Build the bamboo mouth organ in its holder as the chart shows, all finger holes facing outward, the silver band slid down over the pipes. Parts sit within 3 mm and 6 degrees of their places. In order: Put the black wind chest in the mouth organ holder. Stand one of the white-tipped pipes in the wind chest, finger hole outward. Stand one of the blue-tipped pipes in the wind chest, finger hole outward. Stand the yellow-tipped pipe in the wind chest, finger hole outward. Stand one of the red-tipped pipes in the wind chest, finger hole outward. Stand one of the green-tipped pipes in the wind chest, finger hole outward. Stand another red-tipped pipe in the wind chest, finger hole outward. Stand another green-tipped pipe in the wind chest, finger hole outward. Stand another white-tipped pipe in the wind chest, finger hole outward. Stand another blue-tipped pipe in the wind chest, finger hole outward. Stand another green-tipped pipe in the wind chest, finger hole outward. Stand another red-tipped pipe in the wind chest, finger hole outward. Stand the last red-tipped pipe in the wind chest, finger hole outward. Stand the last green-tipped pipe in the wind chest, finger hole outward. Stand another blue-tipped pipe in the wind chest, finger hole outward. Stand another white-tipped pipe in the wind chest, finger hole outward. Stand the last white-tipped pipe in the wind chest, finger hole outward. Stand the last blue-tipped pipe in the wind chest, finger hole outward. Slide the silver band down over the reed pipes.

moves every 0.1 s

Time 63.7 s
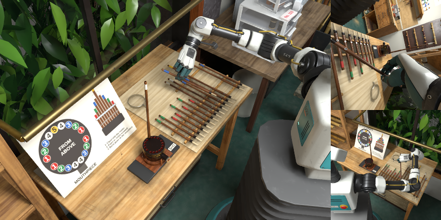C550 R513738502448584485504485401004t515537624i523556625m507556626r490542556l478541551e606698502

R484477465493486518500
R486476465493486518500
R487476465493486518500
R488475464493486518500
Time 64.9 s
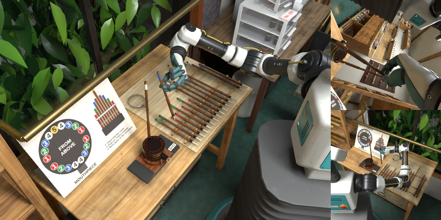C550 R498707455431515430570491429004t515537624i523556625m507556626r490542556l478541551e589710490

R494478465494490517500
R494487473496493511500t501514495i499493497r500501500
R494496483498497505500
R496500491499499503500
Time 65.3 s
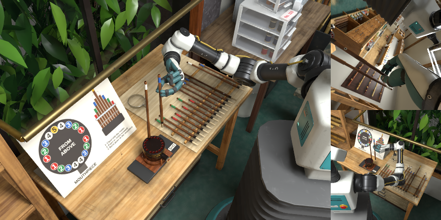C550 R495701444437499422578499437004t515537624i524556625m507556626r490543556l478541551e581714483

R499500495
hold
hold
hold
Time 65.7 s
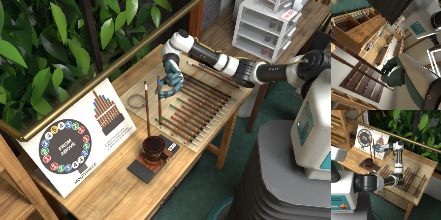C550 R495701443437497422578500437004t515537624i524556625m507556626r490543556l478541551e581714482

R496502494500500501500
R492504489
R490506487499500502500
R490505488
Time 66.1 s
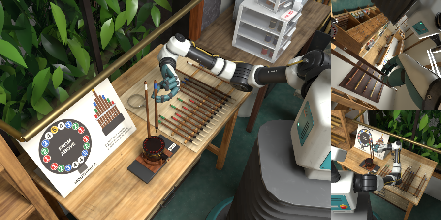C550 R491704439437495422578501437004t515537624i524556625m507556626r490543556l478541551e578716478

R491504490
R493503492
R496502494
R498500496
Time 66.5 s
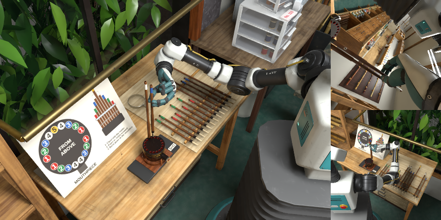C550 R488705436437495422578501437004t515537624i524556625m507556626r490543556l478541551e575717474

hold
hold
hold
R500500499499500501500
R500501499
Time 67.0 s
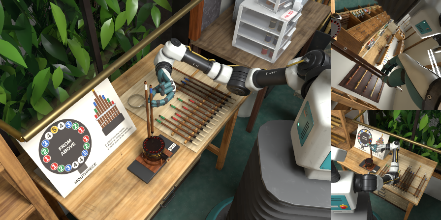C550 R488706436437494422578501437004t515537624i524556625m507556626r490543556l478541551e574717474

R500502499
R501502499
R501501499
hold
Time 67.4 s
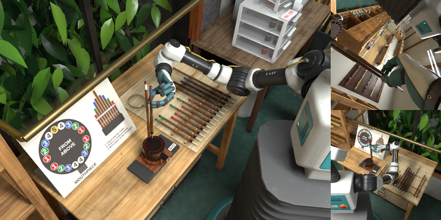C550 R488707436438494422578501437004t515537624i524556625m507556626r490543556l478541551e574717473

hold
hold
R501501498500501500500
R501503498
R501505498
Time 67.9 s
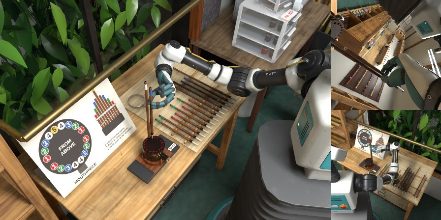C550 R487708436437494423577501437004t515537624i524556625m507556626r490543556l478541551e575718473

R501505499
R501507499
R501507498
R501507498
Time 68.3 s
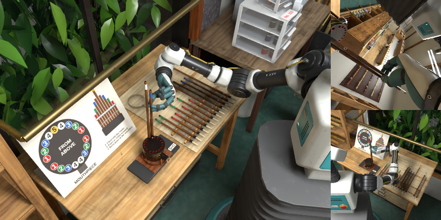C550 R487711436437494423577501437004t515537624i524556625m507556626r490543556l478541551e575719472

R501506498500500499500
hold
R501500499
hold
hold
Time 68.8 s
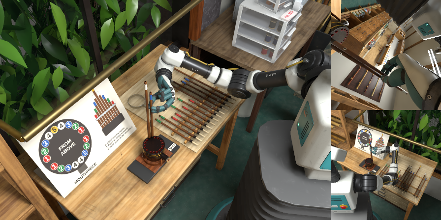C550 R487713436437494423577500437004t515537624i524556625m507556626r490543556l478541551e575719472

Rt501511497i499495498m499494497
Rt500504499i500498499m500498499
Rt500499500i500501500m500501500
Rt500497500i500504500m500504500
